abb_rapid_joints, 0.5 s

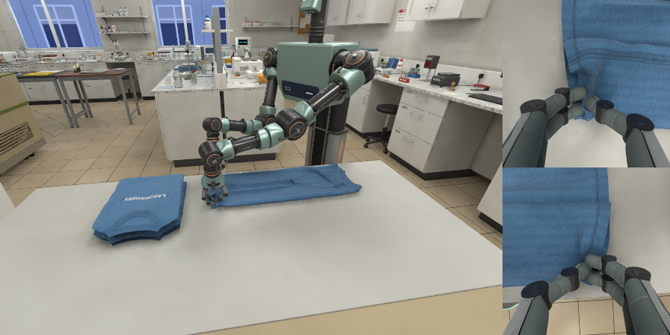R joints 12 -8 94 7 -96 30, 515 -129 820, 16 27 -95, 89 -46 2, 0, tips 0 -5 143, 12 7 145, -12 7 144. L joints 49 -13 34 2 -87 -17, 614 61 820, -8 -17 -98, -89 46 0, 0, tips 0 7 143, 12 -8 145, -12 -10 145. Torso joints 742. Base. Camera 951 801 1412, -50 -72 -48, -82 58 -1
T_ROB_R: MoveAbsJ [11.7,-8.1,94.0,7.4,-95.8,29.5], vmax, fine, tool0;
T_ROB_R: g_MoveTo 0.0;
T_ROB_R: Set_thumb [0.0,-4.6,142.8];
T_ROB_R: Set_index [11.5,7.1,145.1];
T_ROB_R: Set_middle [-11.5,7.2,144.4];
T_ROB_L: MoveAbsJ [49.3,-13.2,34.4,2.1,-87.3,-17.1], vmax, fine, tool0;
T_ROB_L: g_MoveTo 0.0;
T_ROB_L: Set_thumb [0.0,7.0,142.8];
T_ROB_L: Set_index [11.5,-8.2,145.0];
T_ROB_L: Set_middle [-11.5,-9.8,144.5];
Set_torso [742.0];
Set_base [0.0,0.0,0.0];

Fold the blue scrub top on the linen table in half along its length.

T_ROB_R: MoveAbsJ [10.7,-8.6,95.3,5.9,-94.8,29.2], vmax, fine, tool0;
T_ROB_R: g_MoveTo 44.3;
T_ROB_R: Set_thumb [0.0,-30.6,145.3];
T_ROB_R: Set_index [11.5,28.6,146.2];
T_ROB_R: Set_middle [-11.5,34.6,146.3];
T_ROB_L: MoveAbsJ [48.1,-13.4,38.4,1.8,-90.4,-17.0], vmax, fine, tool0;
T_ROB_L: Set_thumb [0.0,-10.0,133.8];
T_ROB_L: Set_index [11.5,5.6,138.8];
T_ROB_L: Set_middle [-11.5,3.8,138.9];
